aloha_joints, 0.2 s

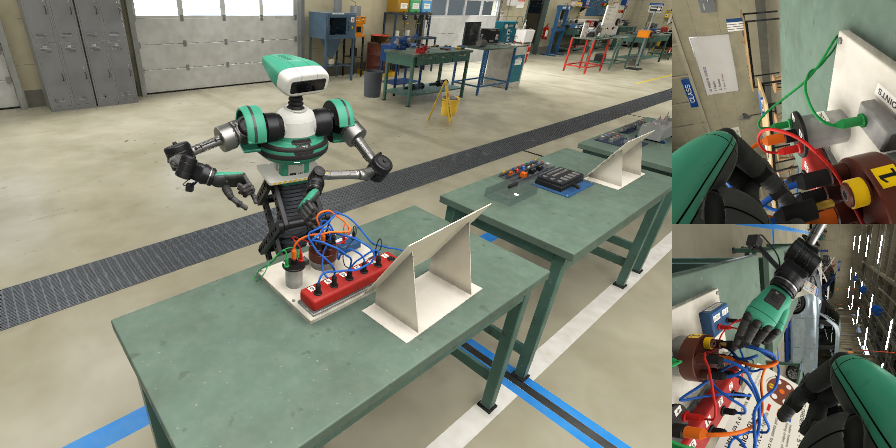R joints 43 75 -23 85 137 -80 -127, 505 -357 302, 66 40 -63, -42 90 12, 15, tips 15 26 124, 15 69 125, 6 43 74, -10 40 66, -21 39 59. L joints 62 19 -80 110 4 -63 -1, 499 -112 162, 81 15 -57, -21 98 -4, 3, tips 16 -33 124, 16 -57 126, 7 -46 63, -10 -43 56, -22 -42 51. Torso joints 279. Base. Camera 1724 -690 917, -77 41 -48, 45 89 4
[1.073, 0.325, -1.388, 1.912, 0.069, -1.098, -0.017, 0.04, 0.016, -0.033, 0.124, 0.016, -0.057, 0.126, 0.007, -0.046, 0.063, -0.010, -0.043, 0.056, -0.022, -0.042, 0.051, 0.747, 1.314, -0.397, 1.481, 2.391, -1.402, -2.213, 0.16, 0.015, 0.026, 0.124, 0.015, 0.069, 0.125, 0.006, 0.043, 0.074, -0.010, 0.040, 0.066, -0.021, 0.039, 0.059, 0.279, 0.000, 0.000, 0.000]

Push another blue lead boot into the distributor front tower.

[1.054, 0.331, -1.390, 1.913, 0.036, -1.077, 0.005, 0.00, 0.016, -0.056, 0.116, 0.021, -0.031, 0.114, 0.007, -0.045, 0.062, -0.010, -0.043, 0.055, -0.022, -0.042, 0.051, 0.748, 1.314, -0.397, 1.480, 2.391, -1.403, -2.214, 0.16, 0.015, 0.026, 0.124, 0.014, 0.069, 0.125, 0.006, 0.044, 0.074, -0.010, 0.040, 0.065, -0.021, 0.039, 0.059, 0.279, 0.000, 0.000, 0.000]
